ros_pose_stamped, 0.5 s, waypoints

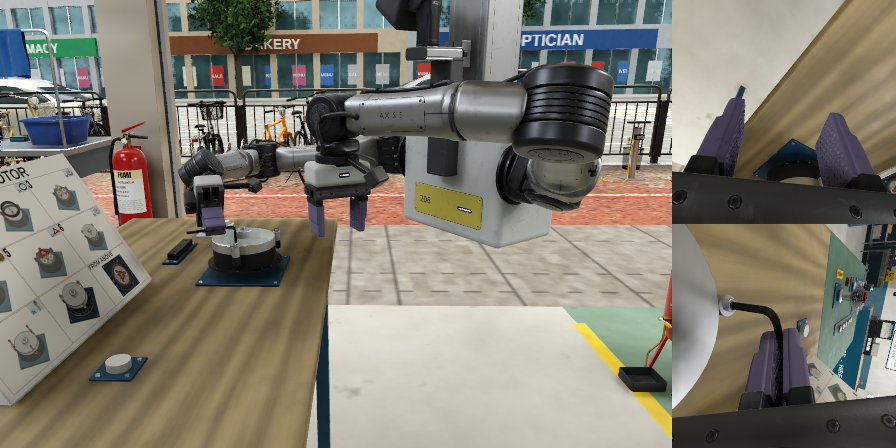R 574 -130 125, 17 85 -49, 8 48 87, 4. L 452 121 169, 0 0 -100, 99 -15 0, 60. Base. Camera 886 799 399, -52 -81 -27, -84 54 -1
right_pose: {position: {x: 0.5743, y: -0.1305, z: 0.1249}, orientation: {x: 0.076, y: 0.860, z: 0.502, w: 0.055}}
right_gripper: {position: 0.0043}
left_pose: {position: {x: 0.4522, y: 0.1208, z: 0.1686}, orientation: {x: 0.759, y: 0.651, z: 0.000, w: 0.002}}
left_gripper: {position: 0.0601}
base: {forward: 0.0000, left: 0.0000, turn_left: 0.000}

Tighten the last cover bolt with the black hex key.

right_pose: {position: {x: 0.5740, y: -0.1038, z: 0.1257}, orientation: {x: -0.218, y: 0.834, z: 0.492, w: -0.118}}
right_gripper: {position: 0.0000}
left_pose: {position: {x: 0.4530, y: 0.1216, z: 0.1688}, orientation: {x: 0.759, y: 0.651, z: 0.000, w: 0.002}}
base: {forward: -0.0001, left: 0.0000, turn_left: 0.000}
